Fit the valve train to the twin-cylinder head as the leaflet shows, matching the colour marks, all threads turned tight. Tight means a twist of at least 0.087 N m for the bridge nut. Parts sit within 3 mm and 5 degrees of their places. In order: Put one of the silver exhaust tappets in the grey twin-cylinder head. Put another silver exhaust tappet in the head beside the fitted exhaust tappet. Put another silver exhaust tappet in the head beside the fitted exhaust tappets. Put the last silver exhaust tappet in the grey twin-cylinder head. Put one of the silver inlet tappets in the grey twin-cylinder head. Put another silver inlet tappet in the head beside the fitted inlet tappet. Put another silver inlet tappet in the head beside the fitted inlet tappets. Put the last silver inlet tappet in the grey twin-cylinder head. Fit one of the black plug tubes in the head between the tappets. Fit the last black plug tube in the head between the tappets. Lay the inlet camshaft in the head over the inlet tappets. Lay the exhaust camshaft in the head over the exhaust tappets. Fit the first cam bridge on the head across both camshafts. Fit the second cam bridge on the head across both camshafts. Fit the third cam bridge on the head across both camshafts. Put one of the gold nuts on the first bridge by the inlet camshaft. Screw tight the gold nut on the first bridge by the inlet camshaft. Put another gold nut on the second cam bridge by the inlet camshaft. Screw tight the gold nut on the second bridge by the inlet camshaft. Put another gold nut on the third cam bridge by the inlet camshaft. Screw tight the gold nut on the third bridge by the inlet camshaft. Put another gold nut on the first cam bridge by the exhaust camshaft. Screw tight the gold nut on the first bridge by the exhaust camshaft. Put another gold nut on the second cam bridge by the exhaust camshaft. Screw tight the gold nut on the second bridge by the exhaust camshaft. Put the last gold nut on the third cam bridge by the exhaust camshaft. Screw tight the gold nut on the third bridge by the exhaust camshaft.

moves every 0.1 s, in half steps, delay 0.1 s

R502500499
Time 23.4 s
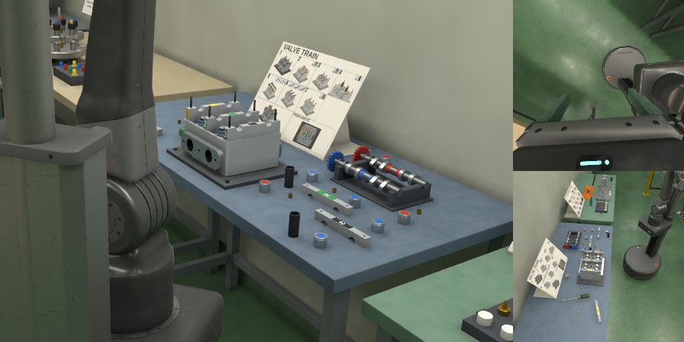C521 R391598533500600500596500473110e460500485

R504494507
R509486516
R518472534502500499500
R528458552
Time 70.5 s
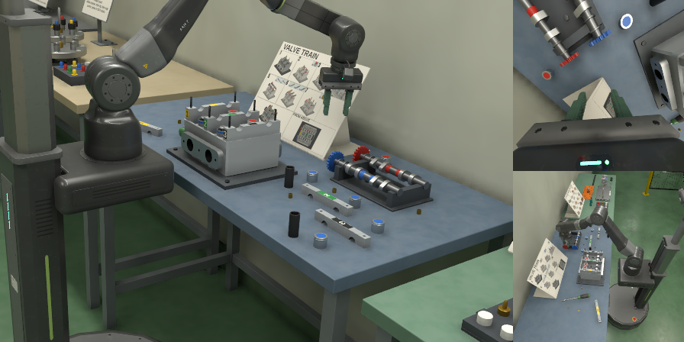C521 R567637718497599515401499488046e488531694

R600520511508524498500
R599526513508522498500
R597532513508522498500
R593540511507522497500
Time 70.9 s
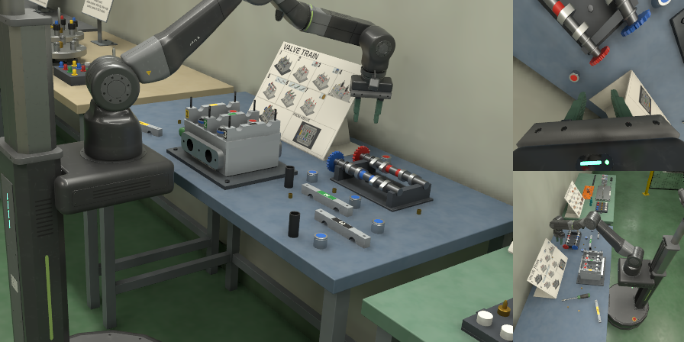C521 R590642721500598521400499505046e502548695

R575550509505518496500
R555556507504514498500
R528546504
R506532502
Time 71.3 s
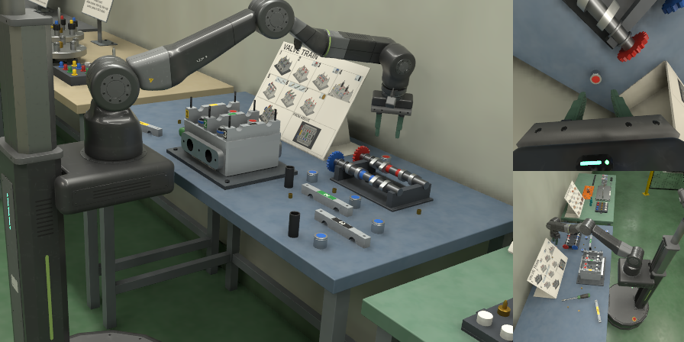C521 R605654723504597524402500517046e513568696

R497514501
R497504501501500498500
hold
hold
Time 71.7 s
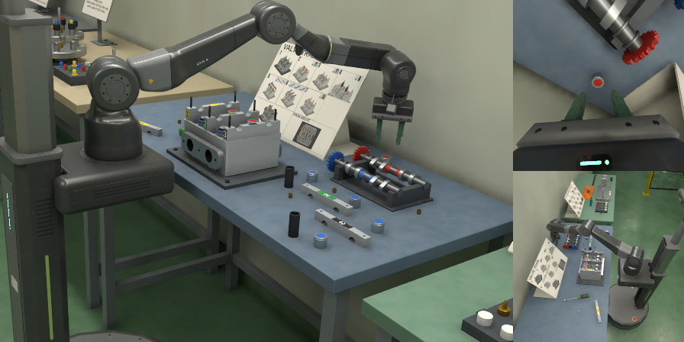C521 R605657723504597524402500517046e515571696

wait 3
R496498502
hold
R494498501
hold
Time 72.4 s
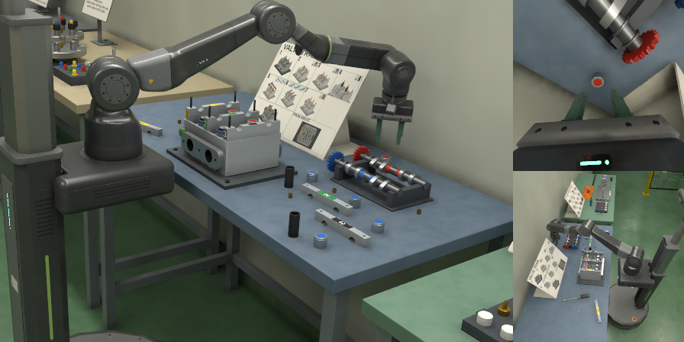C521 R605657723504597524402500517046e514571696

hold
R499506502
R499518502
R499534502
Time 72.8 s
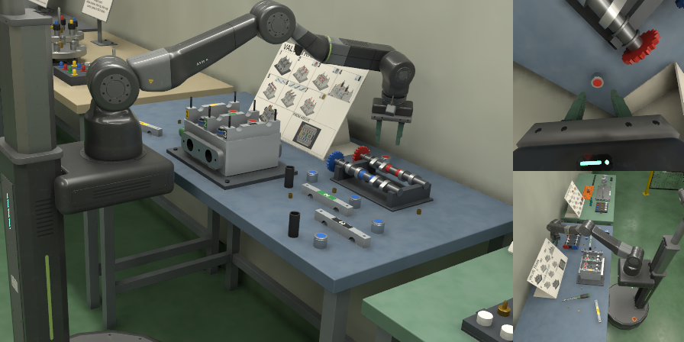C521 R605658723504597524402500517046e515571696

R499542502
R499540502
R496534502
R497526501
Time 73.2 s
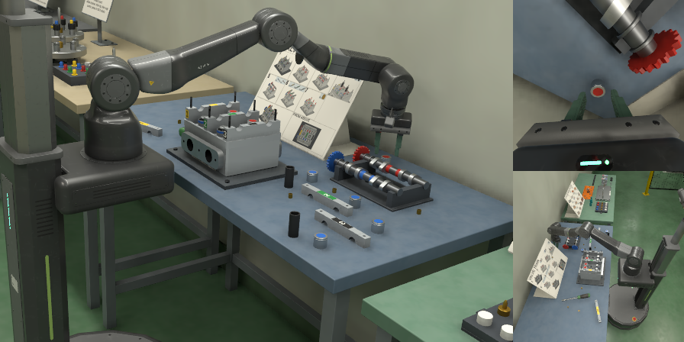C521 R605667723504597524402500517046e516576697

R497518501
hold
R497500501
R497498501500500500460
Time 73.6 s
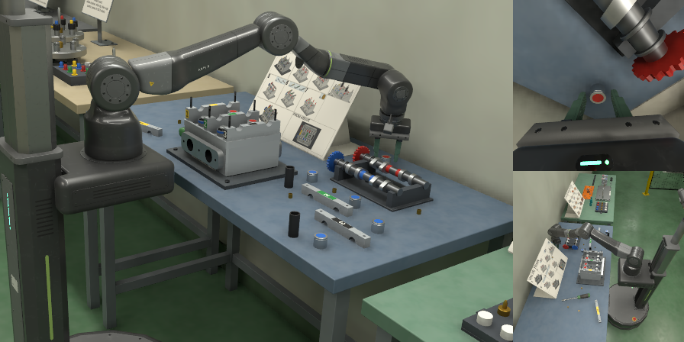C521 R605670724504597524402500517046e517579697

R498498499500500500460
R498498499500500500460
R497498501500500500460
R497498501500500500490
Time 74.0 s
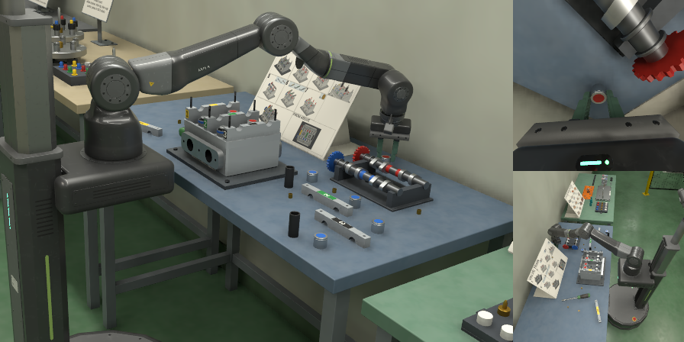C521 R606671724504597524402500517029e517579697

R497498501500500500490
R497498501500500500490
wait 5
R496484499
R494466498
R485438497500498500500
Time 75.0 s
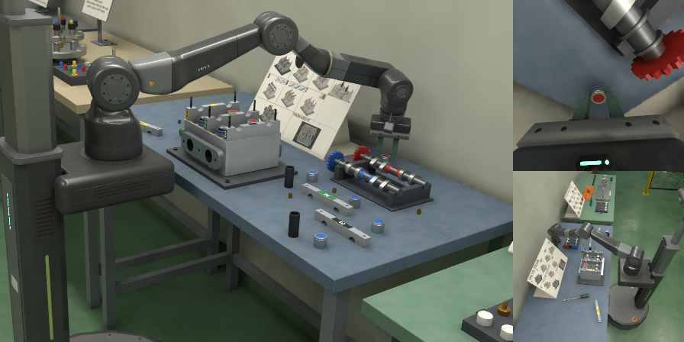C521 R605669724504597524402500517029e517578697

R470420495500494500500
R451410491500488500500
R434412488500484500500
R426416485500482500500
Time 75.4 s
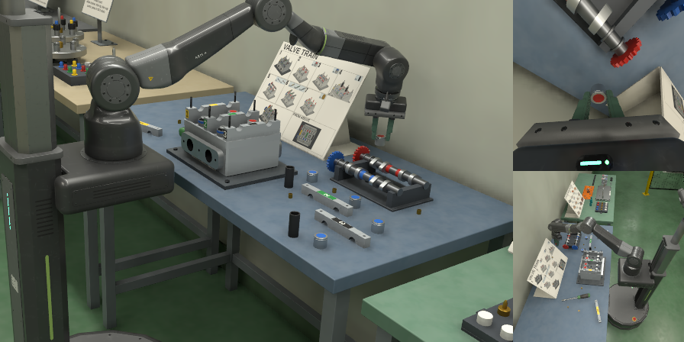C521 R598652722503597525401500511029e511563695

R420422483500482500500
R413428483499480502500
R410432484499478502500
R408436483499478502500
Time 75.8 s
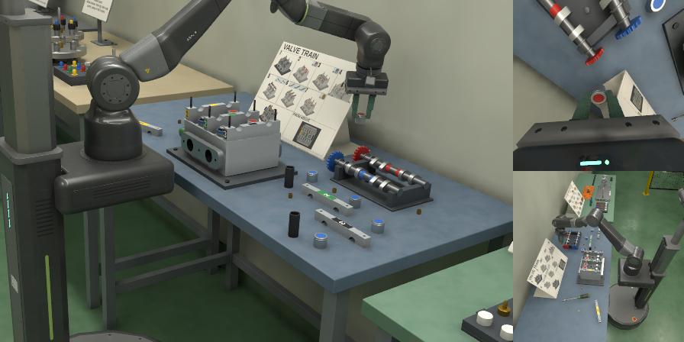C521 R581636718500597525400500497029e499542692

R405440481499478502500
R402444481500476500500
R399448482500476500500
R396454480499476502500
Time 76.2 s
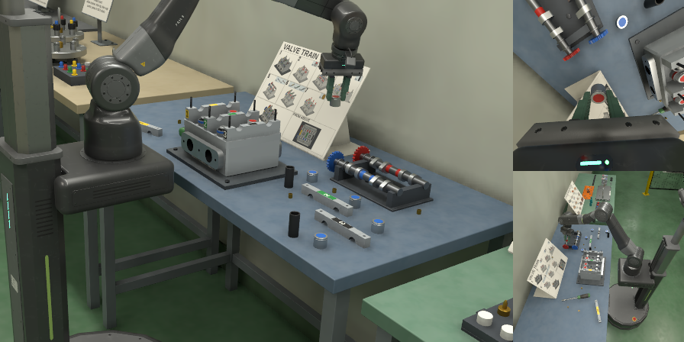C521 R561624714496597524402501480029e483525687

R394460478499476502500
R394468478499474502500
R393476477499474502500
R391492476501474503500
